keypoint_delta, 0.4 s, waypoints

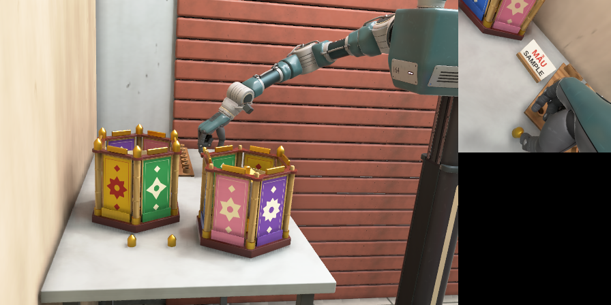R -33 436 1474, 0 100 0, -91 0 -42, 22, tips 15 21 124, 15 73 125, 7 43 74, -10 40 66, -21 39 59. Base. Camera 514, 2 28 96, 100 -7 0

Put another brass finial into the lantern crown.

R493542515499500499497500501t500500500m500500500r500500500l500500500 B500500500
